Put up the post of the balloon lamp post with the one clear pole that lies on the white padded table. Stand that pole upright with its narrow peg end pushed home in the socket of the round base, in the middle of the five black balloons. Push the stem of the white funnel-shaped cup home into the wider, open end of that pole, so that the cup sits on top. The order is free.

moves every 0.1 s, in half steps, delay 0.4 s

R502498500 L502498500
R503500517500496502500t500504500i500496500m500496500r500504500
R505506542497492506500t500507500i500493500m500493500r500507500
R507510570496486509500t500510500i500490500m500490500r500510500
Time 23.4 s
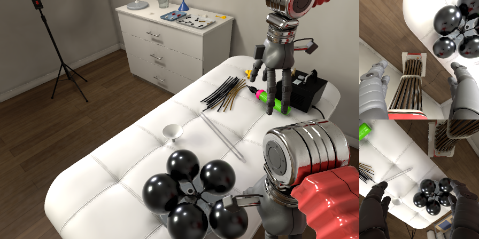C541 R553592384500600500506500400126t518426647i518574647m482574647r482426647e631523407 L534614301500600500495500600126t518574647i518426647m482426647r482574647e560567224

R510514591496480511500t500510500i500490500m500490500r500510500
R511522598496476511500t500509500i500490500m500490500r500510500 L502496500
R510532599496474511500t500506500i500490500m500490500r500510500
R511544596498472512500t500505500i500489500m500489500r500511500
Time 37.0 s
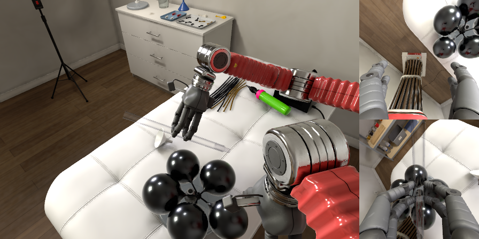C541 R492621375456581461484536592013t518486645i518515645m482515645r482486645e590608414 L534614301500600500495500600126t518574647i518426647m482426647r482574647e560567224

R502466447500480533500
R503468450502482533500
R505472450502484533500
R507480452502484533500
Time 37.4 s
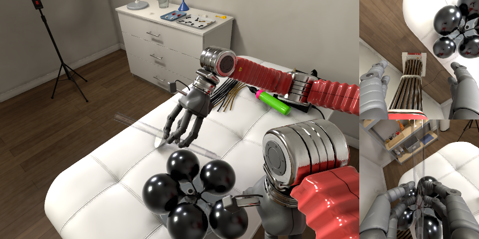C541 R489613362447570452462531587013t518486645i518515645m482515645r482486645e588611412 L534614301500600500495500600126t518574647i518426647m482426647r482574647e560567224

R510494457502482533500
R515526462500484531500
R520552471501488529500
R518556481502492521500
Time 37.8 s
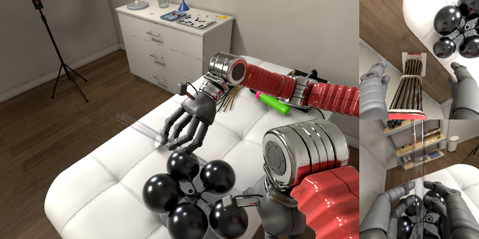C541 R489607351438556445444519581013t518486645i518515645m482515645r482486645e590614412 L534614301500600500495500600126t518574647i518426647m482426647r482574647e560567224

R512544488502494513500
R507524493
R504506499500498502500
hold
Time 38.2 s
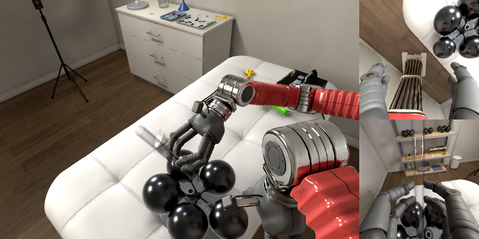C541 R492614343434543438433504574013t518486645i518515645m482515645r482486645e596621413 L534614301500600500495500600126t518574647i518426647m482426647r482574647e560567224

hold
hold
R488516510
R474532520500502502500
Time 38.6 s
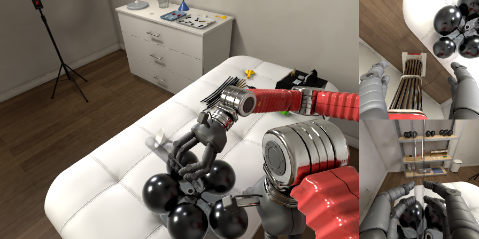C541 R493619342434540437431500573013t518486645i518515645m482515645r482486645e600625414 L534614301500600500495500600126t518574647i518426647m482426647r482574647e560567224

R474536520
R481530517
R490522508
R495516503
R496510497
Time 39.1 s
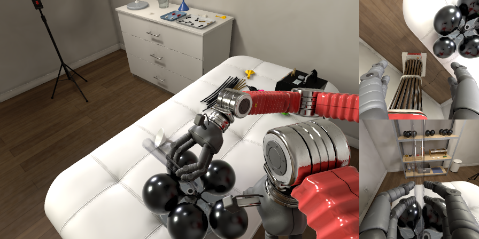C541 R490622344433540437432500573013t518486645i518515645m482515645r482486645e600626413 L534614301500600500495500600126t518574647i518426647m482426647r482574647e560567224

R495506493
R494506491
R491504492
R497502495497500504500
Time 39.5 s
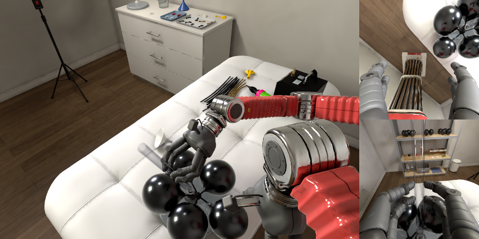C541 R487628346433539437432500573013t518486645i518515645m482515645r482486645e600628412 L534614301500600500495500600126t518574647i518426647m482426647r482574647e560567224

R506498501495500507500
R518494513489500514500e532522504
R527492521482500519500m500451461
R535494529478500522500
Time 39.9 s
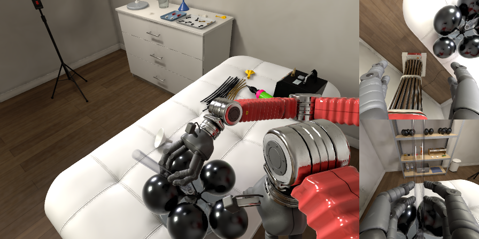C541 R485629345433540438432500573013t518486645i518515645m482515644r482486645e598629410 L534614301500600500495500600126t518574647i518426647m482426647r482574647e560567224

R539494534477500526500
R540500536477500526500
R537502533480500523500
R528504525485500518500
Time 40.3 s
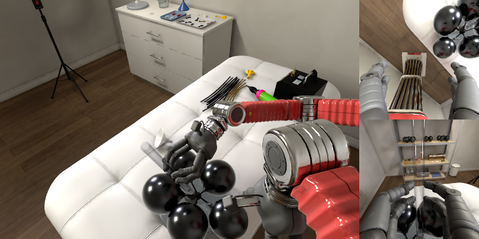C541 R488629347430530435432500573014t518486645i518515645m482515644r482486645e604633411 L534614301500600500495500600126t518574647i518426647m482426647r482574647e560567224

R518506515490500512500
R511504508
hold
hold
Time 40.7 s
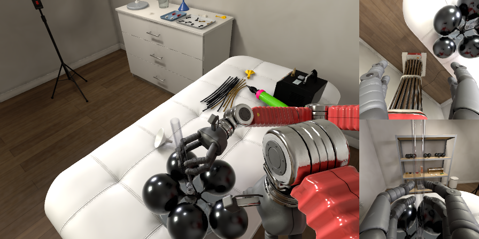C541 R496628355427507432432500573013t518486645i518515645m482515645r482486645e618643410 L534614301500600500495500600126t518574647i518426647m482426647r482574647e560567224

hold
R502504500
R502514500
R502518500
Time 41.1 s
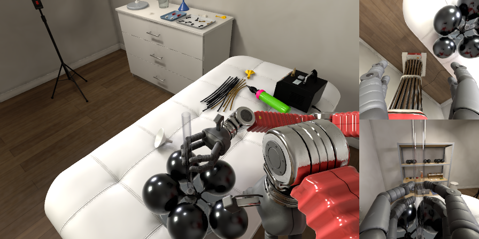C541 R499629357427500432432500573013t518486645i518515645m482515645r482486645e621648406 L534614301500600500495500600126t518574647i518426647m482426647r482574647e560567224

R502522500
R500530500
R498538500
R500538498
hold
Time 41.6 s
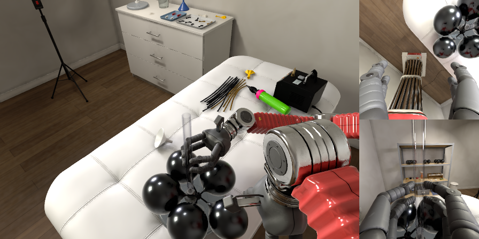C541 R499630357427499432432499573013t519486645i518515645m482515645r482485645e621649405 L534614301500600500495500600126t518574647i518426647m482426647r482574647e560567224

R498536500
hold
R500534500
R500524500
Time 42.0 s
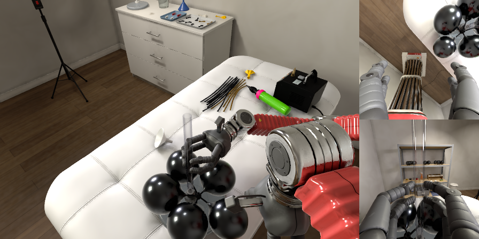C541 R499631357427498432432499573013t519486645i518515645m482515645r482485645e621650403 L535614300500600500495500600126t518574647i518426647m482426647r482574647e560567224

R498512500
R498502500
R500492500
R500492500
R500492500
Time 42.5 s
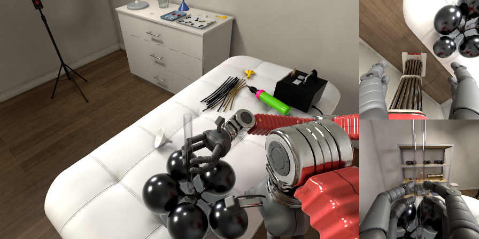C541 R499631357427499432432499573013t519486645i518515645m482515645r482485645e621650404 L534614300500600500495500600126t518574647i518426647m482426647r482574647e560567224

hold
hold
Rt500521488i500464478m500464478r500536477
Rt500485499i500503498m500505499r500495499
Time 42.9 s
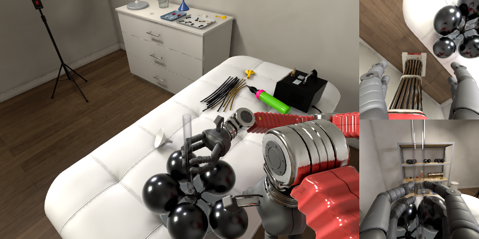C541 R499630356427500432432500573013t518486645i518515645m482515645r482486645e621648405 L534614301500600500495500600126t518574647i518426647m482426647r482574647e560567224

Rt500476499i500511498m500524505r500476505
Rt500476498i500510497r500476504
Rt500485500i500515500m500524503r500475503
Rt500500502i500514502m500525499r500475499
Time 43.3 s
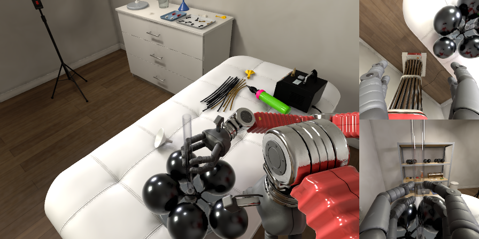C541 R499630357427500432432500573014t518485645i518515645m482515645r482485645e621648405 L534614301500600500495500600126t518574647i518426647m482426647r482574647e560567224

Rt500506503i500509504m500525498r500475497
Rt500507502i500503503m500522497r500479497
Rm500513498r500488498
Ri500499501
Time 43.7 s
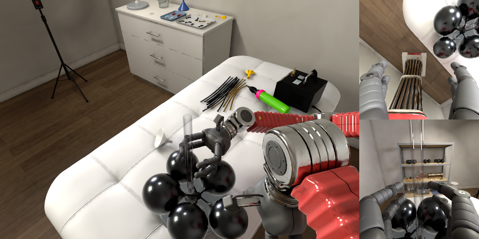C541 R498630357427500432432500573051t518460644i518527643m482540649r482458649e621648406 L534614301500600500495500600126t518574647i518426647m482426647r482574647e560567224

hold
hold
R523496520
R543494541498500498500
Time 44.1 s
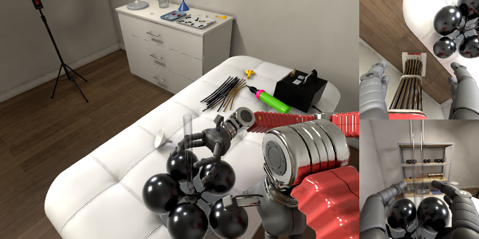C541 R498630357427500432432500573050t518467646i518533646m482564647r482435647e621648406 L534614301500600500495500600126t518574647i518426647m482426647r482574647e560567224

R548488560492502486500
R536484568483504472500
R510486569471508456500
R486494565464510443500
R477502561461514436500e486408556
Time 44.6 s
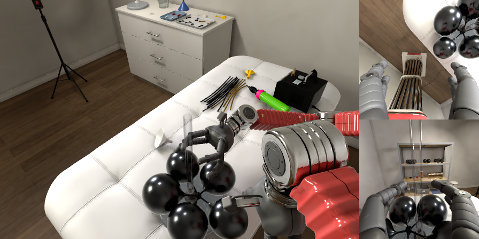C541 R503630361427501432432501573050t518467646i518533647m482565647r482435647e626647407 L534614301500600500495500600126t518574647i518426647m482426647r482574647e560567224

R477506561461518436500e482404552
R477508559461522438500
R477510559461528438500
R480514553462532440500
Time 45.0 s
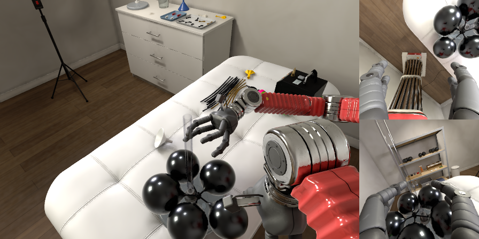C541 R505628376425512435442535573050t518467646i518533647m482565647r482434647e630635418 L534614301500600500495500600126t518574647i518426647m482426647r482574647e560567224

R480518551464534443500
R480520551463538444500
R479520549463542446500
R480522545465546449500
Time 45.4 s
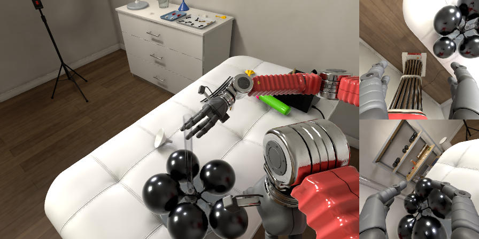C541 R499631389425530441481575563050t518467646i518533647m482565647r482434647e626615427 L534614301500600500495500600126t518574647i518426647m482426647r482574647e560567224

R480524543464550451500
R483526539466552453500
R481528537466556455500
R481526535469560460500
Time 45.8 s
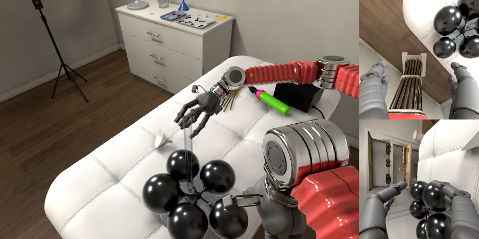C541 R495636400427547451531587538050t518467646i518533647m482565647r482434647e620606429 L534614301500600500495500600126t518574647i518426647m482426647r482574647e560567224

R482528533468562462500
R482526529471564468500
R483528525471568470500
R483528523473570473500
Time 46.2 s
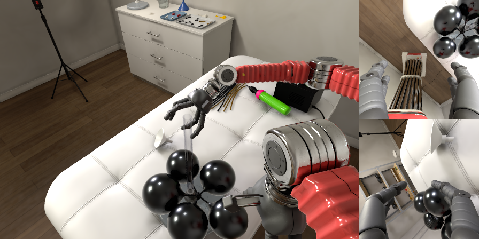C541 R490643410430563465568573497050t518467646i518533647m482565647r482434647e613606427 L534614301500600500495500600126t518574647i518426647m482426647r482574647e560567224

R484530521474570475500
R483530517477570480500
R483526513479572484500
R486526512482572489500
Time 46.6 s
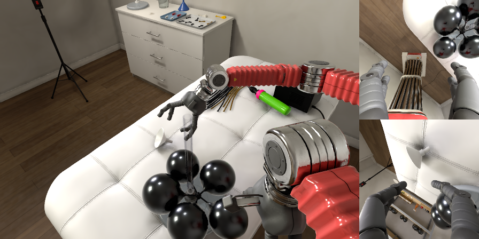C541 R486650417436574482570549448050t518467646i518533647m482565647r482434647e606608424 L534614301500600500495500600126t518574647i518426647m482426647r482574647e560567224

R486522510483568491500
R489520506487556492500
R491512504491542494500
R497506504494522497500
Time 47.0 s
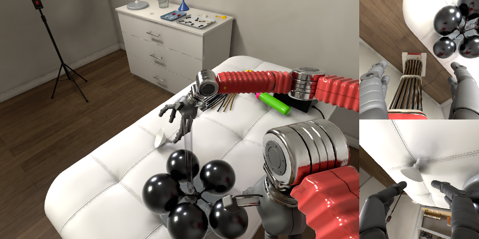C541 R482657422444583501538526411050t518467646i518533647m482565647r482434647e597611418 L534614301500600500495500600126t518574647i518426647m482426647r482574647e560567224

hold
hold
R502496498
hold
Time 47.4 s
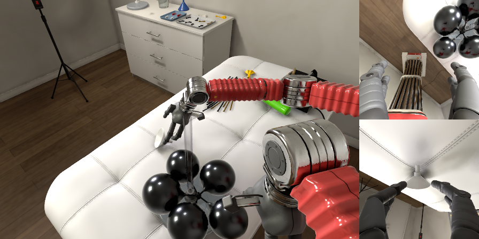C541 R479662424453587514499516401050t518467646i518533647m482565647r482434647e589613412 L534614301500600500495500600126t518574647i518426647m482426647r482574647e560567224

hold
R493518507500498502500
R484538511501496504500
R482544511501494504500
R482540511
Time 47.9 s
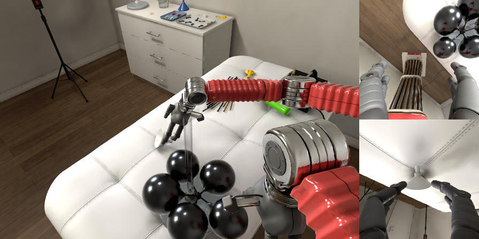C541 R479663424454587515496515401050t518467646i518533647m482565647r482434647e588613412 L534614301500600500495500600126t518574647i518426647m482426647r482574647e560567224

R482534509500498502500
R483528505
R485526505
R487524504
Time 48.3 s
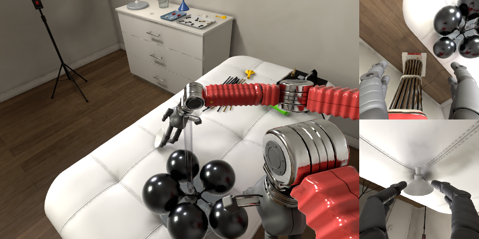C541 R476670426452587514498515401050t518467646i518533647m482565647r482434647e586615409 L534614301500600500495500600126t518574647i518426647m482426647r482574647e560567224

R494512501
R500500500
R502496502
hold
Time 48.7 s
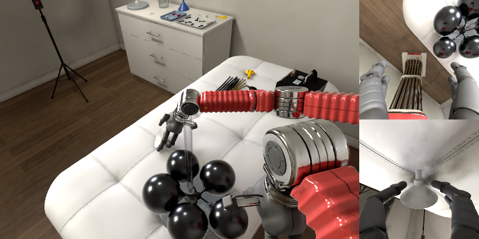C541 R472677427451586513499514401050t518467646i518533647m482565647r482434647e581617403 L534614301500600500495500600126t518574647i518426647m482426647r482574647e560567224

hold
Rt500508500i500491500
Rt500516500i500485500
Ri500485500
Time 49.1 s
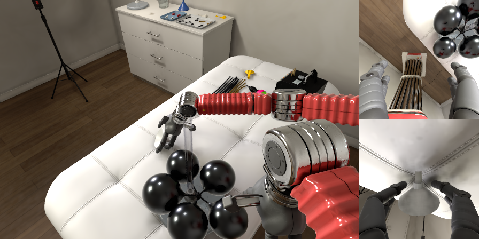C541 R471679427451586513499515401050t518467646i518533647m482565647r482434647e579618401 L534614301500600500495500600126t518574647i518426647m482426647r482574647e560567224

hold
hold
Ri500497500
Rt500503500i500496499
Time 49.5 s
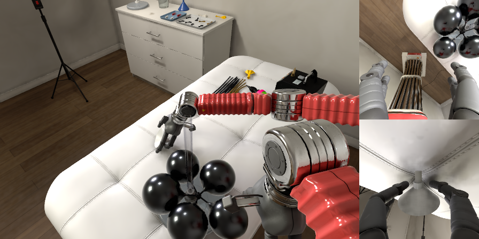C541 R471679427451586513499515401035t518475646i518526647m482565647r482434647e579618401 L534614301500600500495500600126t518574647i518426647m482426647r482574647e560567224

Rt501504500i500495499
Rt501505500i500494499
Rt501505499i500493498
Rt500505499i500492498
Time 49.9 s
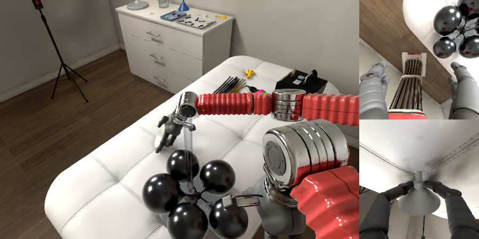C541 R471679427451586513499515401019t518482647i518518647m482565647r482434647e579618401 L534614301500600500495500600126t518574647i518426647m482426647r482574647e560567224

Rt499505498i500492497
R502494498500500502500
R502472498
R502446498500498502500
R506426489495492505500
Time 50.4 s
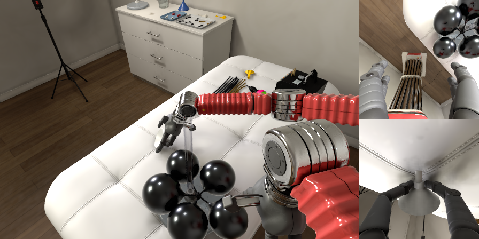C541 R471679427451586513499515401017t519484647i518517647m482565647r482434647e579617401 L534614301500600500495500600126t518574647i518426647m482426647r482574647e560567224

R512416480492486511500
R515406474489482514500
R518398469487480516500
R519400465485478518500
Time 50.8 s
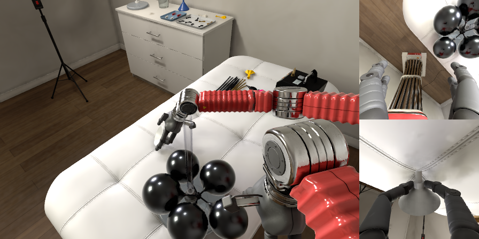C541 R471674427450586513500515401017t518484647i518517647m482565647r482434647e581616403 L534614301500600500495500600126t518574647i518426647m482426647r482574647e560567224

R517398464485476518500
R519398463485478518500
R520402459486478520500
R520402455486478522500
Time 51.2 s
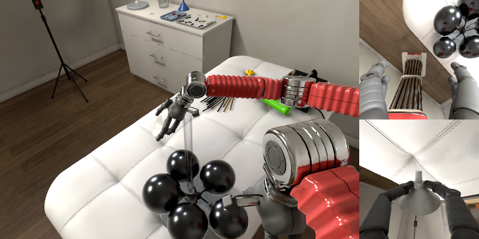C541 R473654421441581500511508401017t518484647i518517647m482565647r482434647e589612413 L534614301500600500495500600126t518574647i518426647m482426647r482574647e560567224

R523406453486478520500
R524406449486478520500
R524410445486480522500
R527412444486482522500
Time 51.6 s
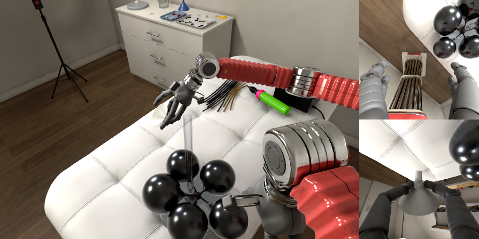C541 R477632412432571481527500404017t518484647i518517647m482565647r482434647e597608419 L534614301500600500495500600126t518574647i518426647m482426647r482574647e560567224

R527412442485480524500
R527414442485480524500
R525414442488480522500
R525412442488480522500
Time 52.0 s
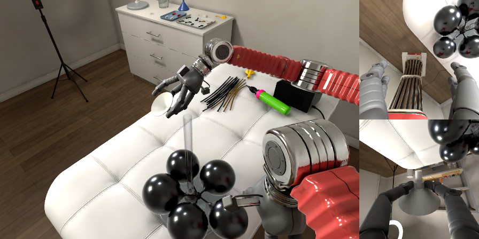C541 R482612401427557463542495409017t518484647i518517647m482565647r482434647e602605423 L534614301500600500495500600126t518574647i518426647m482426647r482574647e560567224

R527414440485478524500
R528416438485478524500
R528424434485480524500e486520489
R531446422488482522500
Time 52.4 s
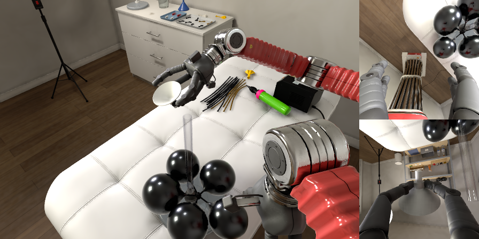C541 R487593387425540447555495417017t518484647i518517647m482565647r482434647e606604425 L534614301500600500495500600126t518574647i518426647m482426647r482574647e560567224

R530474416488486520500
R525494429491490515500
R520506449494492509500
R511504472497496506500
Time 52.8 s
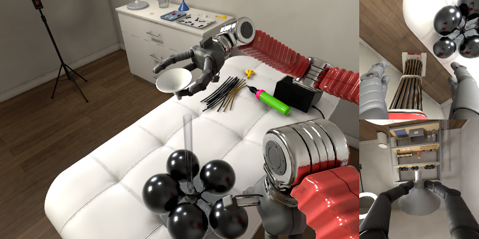C541 R493575373429521433568497427017t518484647i518517647m482565647r482434647e604606423 L534614301500600500495500600126t518574647i518426647m482426647r482574647e560567224

R504500491
hold
hold
hold
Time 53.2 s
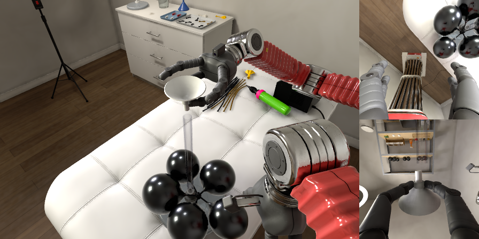C541 R499572358433509426574501433017t518484647i518517647m482565647r482434647e604611422 L534614301500600500495500600126t518574647i518426647m482426647r482574647e560567224

R502500498505500507500
R505504497510500514500
R507508497511500518500
R507508497509500518500
R505506497506500511500
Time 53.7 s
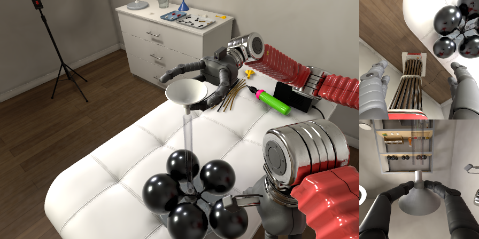C541 R499573357433508426574501433017t518484647i518517647m482565647r482434647e604612422 L534614301500600500495500600126t518574647i518426647m482426647r482574647e560567224

R503506496503500505500
R504506499
R504506499496500497500
R500504502491500492500
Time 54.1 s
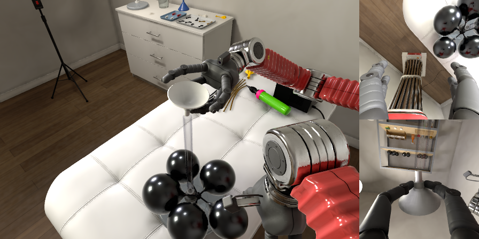C541 R500575356433505426574515434017t518484647i518517647m482565647r482434647e606615422 L534614301500600500495500600126t518574647i518426647m482426647r482574647e560567224

R497502504488498488500
R495504503488498486500
R495506505490500486500
R495506505492500488500
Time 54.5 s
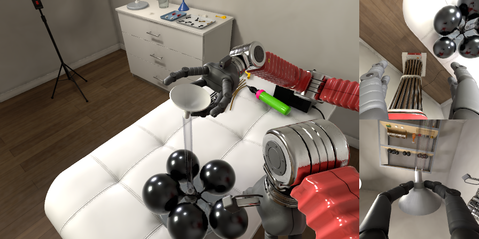C541 R500576356432504426573516434017t518484647i518517647m482565647r482434647e607616422 L534614301500600500495500600126t518574647i518426647m482426647r482574647e560567224

R497506504494500491500
R498506502495500495500
hold
R500502500500500498500
